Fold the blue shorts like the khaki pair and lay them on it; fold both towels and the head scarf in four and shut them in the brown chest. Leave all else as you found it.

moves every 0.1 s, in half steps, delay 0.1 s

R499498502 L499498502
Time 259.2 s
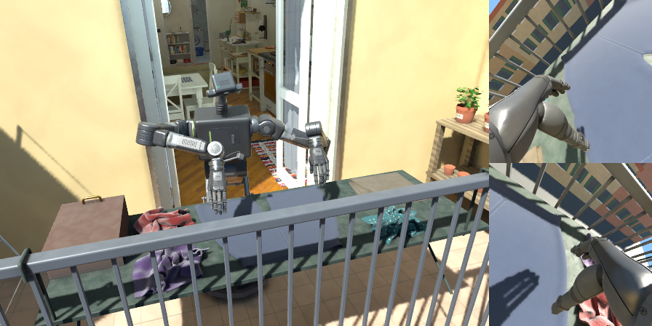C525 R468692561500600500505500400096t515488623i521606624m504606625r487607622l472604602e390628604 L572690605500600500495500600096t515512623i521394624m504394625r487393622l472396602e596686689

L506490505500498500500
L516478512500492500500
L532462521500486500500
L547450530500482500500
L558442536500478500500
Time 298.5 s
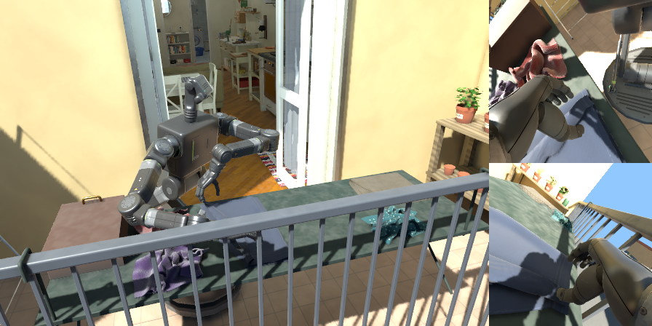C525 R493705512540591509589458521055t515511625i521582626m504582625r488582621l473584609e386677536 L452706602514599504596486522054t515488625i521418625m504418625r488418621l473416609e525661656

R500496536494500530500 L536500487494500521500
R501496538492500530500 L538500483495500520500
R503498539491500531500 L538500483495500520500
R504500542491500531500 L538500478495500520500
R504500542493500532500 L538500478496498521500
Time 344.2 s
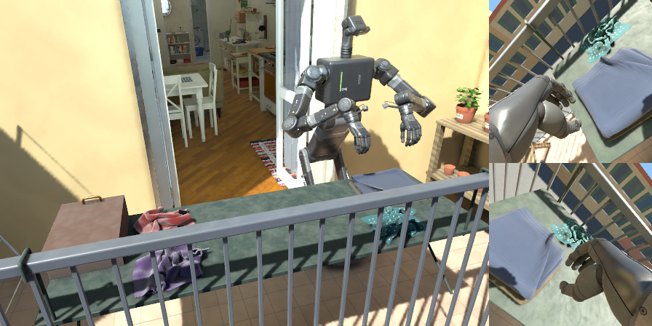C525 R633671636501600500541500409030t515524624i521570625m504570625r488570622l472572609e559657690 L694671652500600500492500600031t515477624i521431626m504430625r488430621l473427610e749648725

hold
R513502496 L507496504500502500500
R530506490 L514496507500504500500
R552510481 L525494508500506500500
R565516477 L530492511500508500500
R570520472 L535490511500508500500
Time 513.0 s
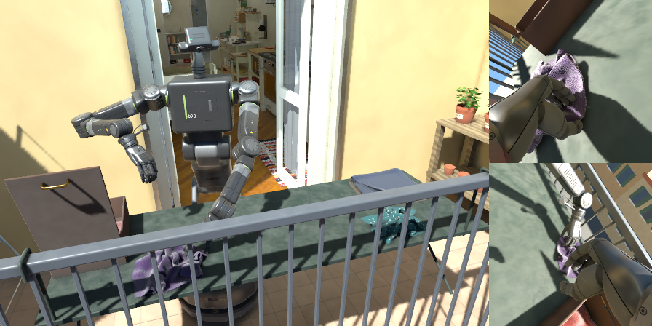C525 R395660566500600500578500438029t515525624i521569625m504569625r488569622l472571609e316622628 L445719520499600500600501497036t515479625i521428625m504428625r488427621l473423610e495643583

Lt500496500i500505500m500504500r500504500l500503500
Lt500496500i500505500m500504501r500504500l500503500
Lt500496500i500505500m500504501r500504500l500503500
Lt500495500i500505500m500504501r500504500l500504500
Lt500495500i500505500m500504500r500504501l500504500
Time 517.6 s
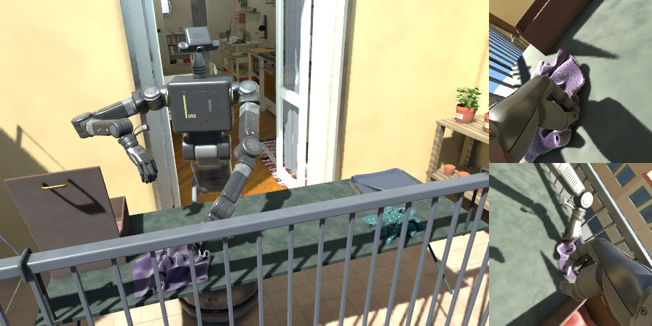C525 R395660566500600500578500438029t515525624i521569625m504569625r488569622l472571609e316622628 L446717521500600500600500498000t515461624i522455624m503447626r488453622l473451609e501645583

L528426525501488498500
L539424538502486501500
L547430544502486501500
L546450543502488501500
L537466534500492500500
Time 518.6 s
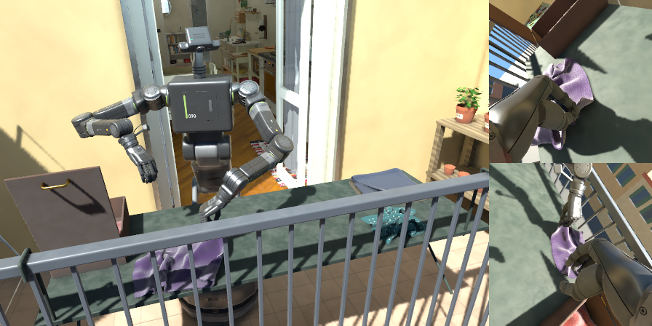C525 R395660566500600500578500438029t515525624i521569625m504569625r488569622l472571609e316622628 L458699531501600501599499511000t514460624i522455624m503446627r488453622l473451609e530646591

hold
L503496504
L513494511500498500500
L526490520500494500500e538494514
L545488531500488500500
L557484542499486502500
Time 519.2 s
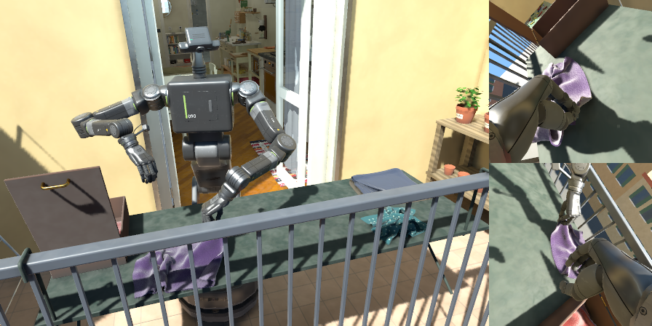C525 R395660566500600500578500438029t515525624i521569625m504569625r488569622l472571609e316622628 L462697534501600501599499515000t514460624i522455624m503446627r488453622l473451609e536646593

L565484548499484502500
L565484548500484500500t504475489
L564486546500484500500
L565488544500484500500
L567490545500484500500
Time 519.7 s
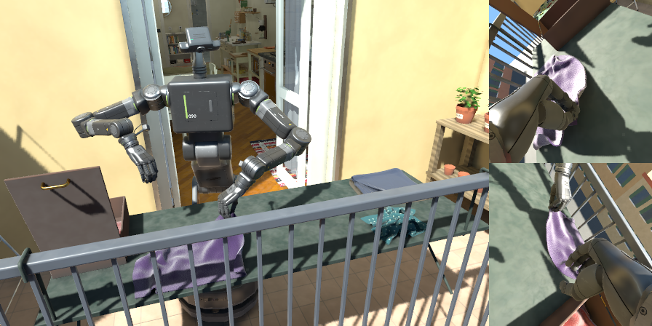C525 R395660566500600500578500438029t515525624i521569625m504569625r488569622l472571609e316622628 L478694546500600500596500528000t514460624i522455624m503446627r488453622l473451609e554643606

L568492543500484500500m502512494
L566492542500484500500
L566494542502486501500
L567496540502486501500
L570498539500486500500
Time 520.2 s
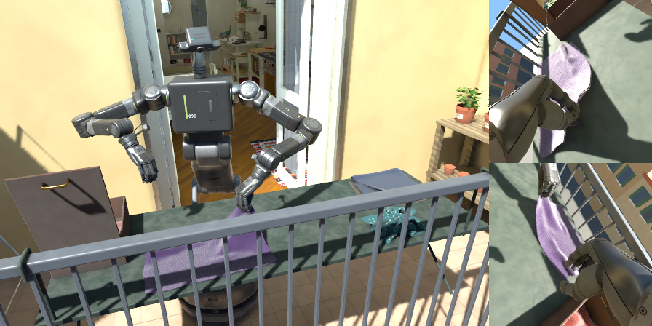C525 R396660566500600500578500438029t515525624i521569625m504569625r488569622l472571609e316622628 L494693556500600500591500540000t514460624i522455624m505446627r488453622l473451609e568636621

L570500539500486500500
L569500537500488500500
L569502537500488500500
L570502535500488500500
L569504537502488501500
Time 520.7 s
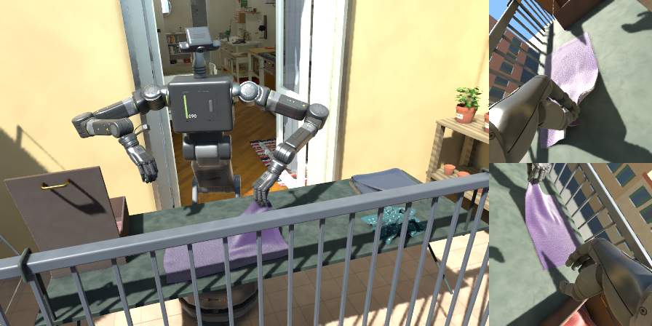C525 R396660566500600500578500438029t515525624i521569625m504569625r488569622l472571609e316622628 L512693565500600499586501550000t514460624i522455624m505446627r488453622l473451609e578624635

L572504536503486499500
L572506536501486498500
L570506535500488500500
L569508532500488500500
L572510531500488500500
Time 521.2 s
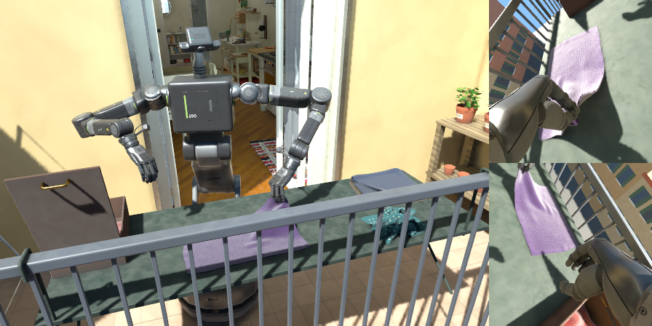C525 R396660566500600500578500438029t515525624i521569625m504569625r488569622l472571609e316622628 L529695574500600500580500559000t514460624i522455624m505446627r488453622l473451609e582608644

L572512531500488500500
L568512529501488498500
L557510524501490498500
L543506517500492500500
L522502509
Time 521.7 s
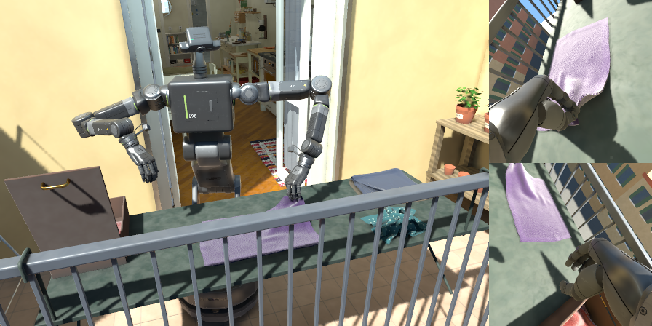C525 R396660566500600500578500438029t515525624i521569625m504569625r488569622l472571609e316622628 L544698580500600500575500567000t513460624i522455624m505445628r488453622l473451609e583597648

L508500502500498500500
hold
hold
L497498501
hold
hold
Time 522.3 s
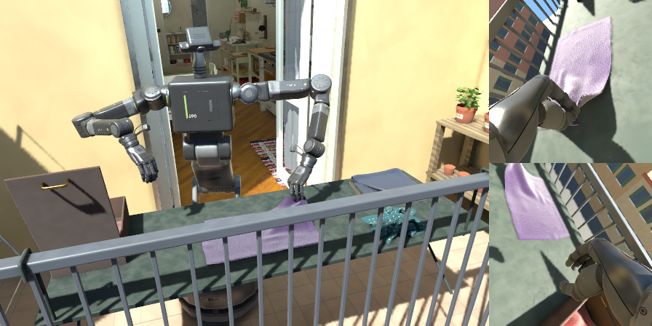C525 R396660566500600500578500438029t515525624i521569625m504569625r488569622l472571609e316622628 L546698581500600500574500567000t513460624i522456624m505445628r488453622l473451609e583597648

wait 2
L498498499
L495498497 B500500502
L489498495500502500500 B501501505
L482498491500504500500 B502503508
L477500488500506500500 B503505511
L472500484500506500500 B503506515
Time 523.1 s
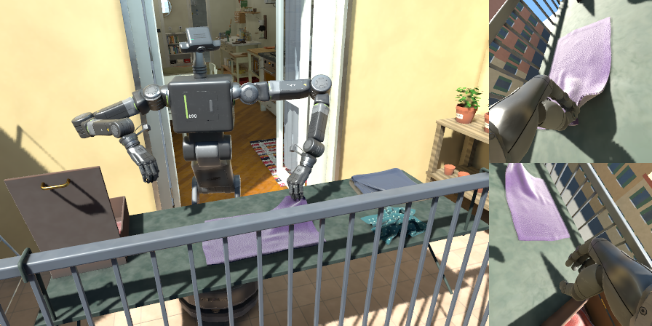C525 R398660565500600500579500439029t515525624i521569625m504569625r488569622l472571609e318622625 L545698580500600500574500567000t513460624i522456624m505445628r488453622l473451609e584599649

L469500482500506500500 B503506518
L463498479500508500500 B504507520
L459498479500508500500 B504507521
L455498478500510500500 B505508522
L455498478500510500500 B505508523
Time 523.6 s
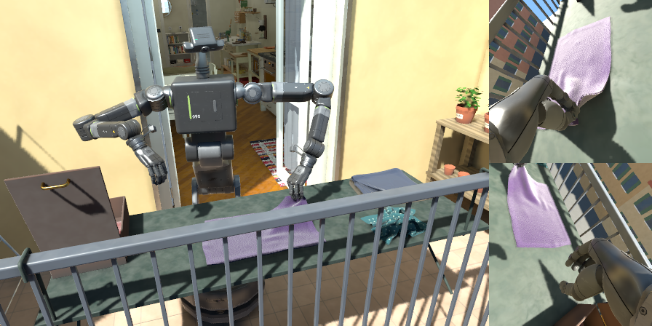C525 R408660560500600500583500444029t515525624i521569625m504569625r488569622l472571609e324622614 L545698580500600500574500567000t513460624i522456624m505445628r488453622l473451609e588607654

L453498477500510500500 B505509524
L456498476500510500500 B504509523
L457498479500510500500 B504508522
L461498480500508500500 B504507521
L464498482500506500500 B504507519
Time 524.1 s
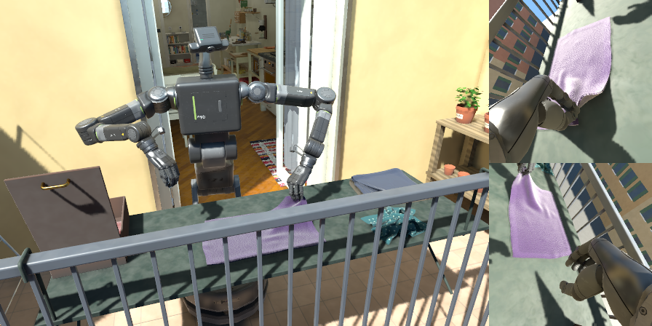C525 R420660554500600500587500451029t515525624i521569625m504569625r488569622l472571609e332622601 L545698580500600500574500567000t513460624i522456624m505445628r488453622l473451609e591617659

L466498483498506499500e495522479 B504506517
L473498487500506500500 B503505514
L479498489500506500500 B502504511
L483498494 B502503508
hold
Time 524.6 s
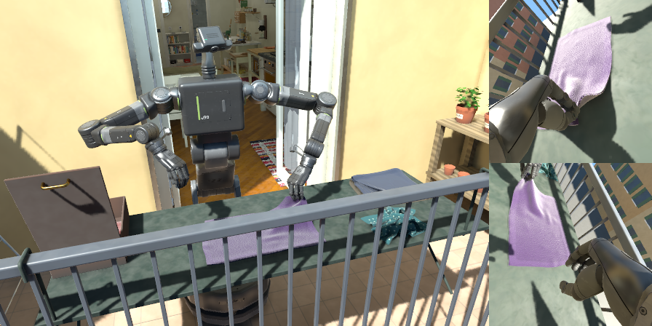C525 R428660551500600500590500456029t515525624i521569625m504569625r488569622l472571609e337622595 L545698580500600500574500567000t513460624i522456624m505445628r488453622l473451609e592621661

hold
hold
hold
hold
hold
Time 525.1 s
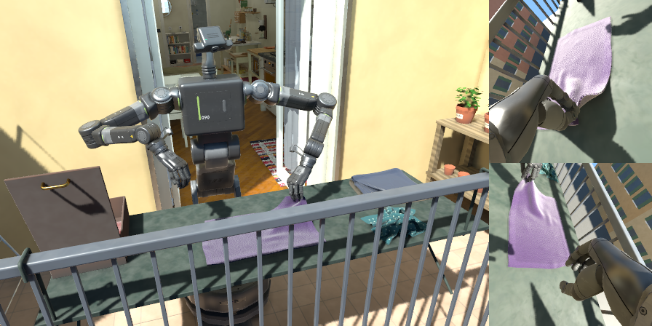C525 R429660551500600500590500456029t515525624i521569625m504569625r488569622l472571609e337622594 L545698580500600500574500567000t513460624i522456624m505445628r488453622l473451609e592622661

R510512507500496500500t500497500i500503500m500503500r500503500l500504500
R521528517500494500500t500491500i500509500m500509500r500509500l500509500
R536550527500490500500t500490500i500510500m500510500r500510500l500510500
R544562533500486500500
R548574537500484500500
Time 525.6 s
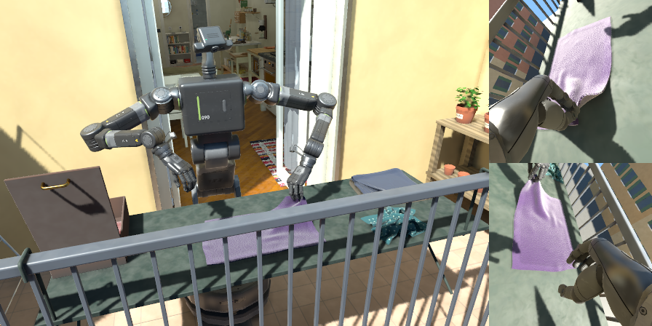C525 R435669556500600500593501462047t515516624i521578625m504578625r488578622l472581609e341627593 L545698580500600500574500567000t513460624i522456624m505445628r488453622l473451609e592622661

R548574537500484500500
R547576537500484500500
R545578536500482500500
R542578532499484497500
R540578531499484497500
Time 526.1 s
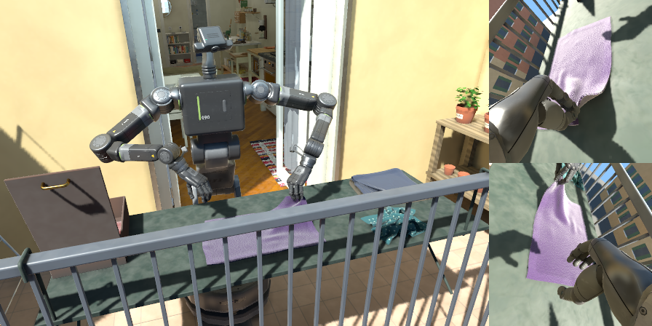C525 R447688565500600500597500476049t515515624i521579625m504579625r488579622l472581609e349639591 L545698580500600500574500567000t513460624i522456624m505445628r488453622l473451609e592622661

R541580534500484500500
R541580534500484500500
R533582528500486500500
R522584518498488499500
R511574510
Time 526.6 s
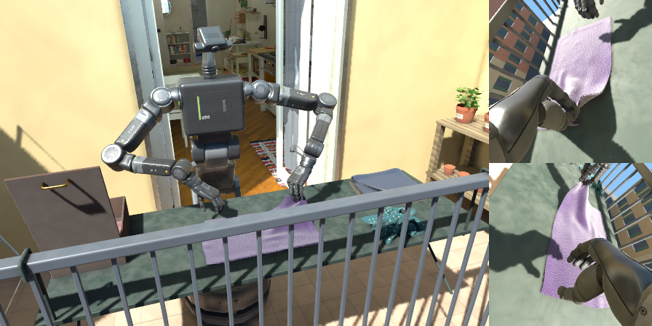C525 R456709572500600500599500488049t515515624i521579625m504579625r488579622l472581609e357650592 L545698580500600500574500567000t513460624i522456624m505445628r488453622l473451609e592622661

R503556504
R500528500
R498510499
hold
hold
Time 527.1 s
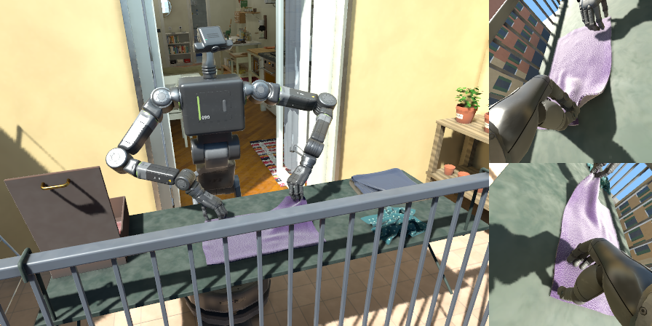C525 R457716572500600500599500489049t515515624i521579625m504579625r488579622l472581609e359653594 L545698580500600500574500567000t513460624i522456624m505445628r488453622l473451609e592622661

hold
hold
R496498498
R495498497
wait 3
R498500499
R498504499
R500506500
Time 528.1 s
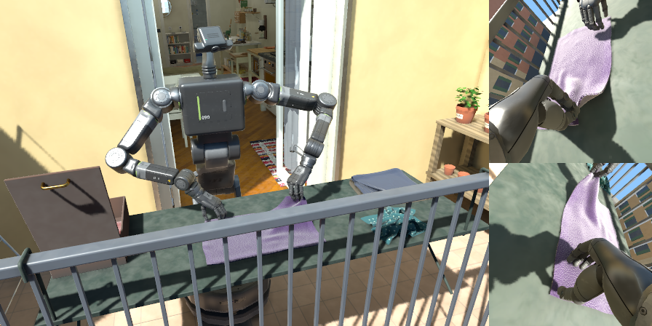C525 R456716572500600500599500489049t515515624i521579625m504579625r488579622l472581609e359653594 L545698580500600500574500567000t513460624i522456624m505445628r488453622l473451609e592622661

R499506502
R497506501
R497506501
R498506499
R500506500
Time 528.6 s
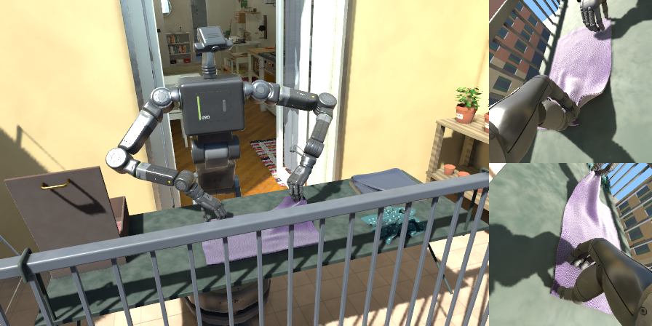C525 R456718572500600500599500489049t515515624i521579625m504579625r488579622l472581609e359654594 L545698580500600500574500567000t513460624i522456624m505445628r488453622l473451609e592622661

R500506500
R499506502
hold
R497504501m500500501
hold
